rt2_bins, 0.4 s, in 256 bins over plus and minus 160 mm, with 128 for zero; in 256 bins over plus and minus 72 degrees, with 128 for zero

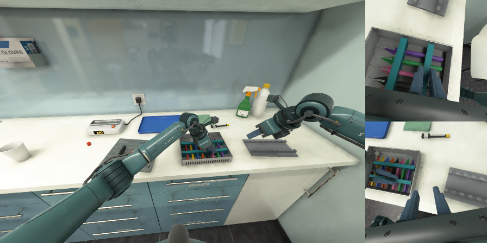R 496 -303 148, 49 23 -84, 43 -90 1, 30. L 520 -158 41, 5 -59 -81, -100 -7 -1, 13. Base. Head -1 34. Camera 117 -2 468, 83 -2 -55, -3 -100 0

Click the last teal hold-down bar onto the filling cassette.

0 128 128 128 128 128 128 186 128 128 121 128 128 128 255 128 128 128 128 128
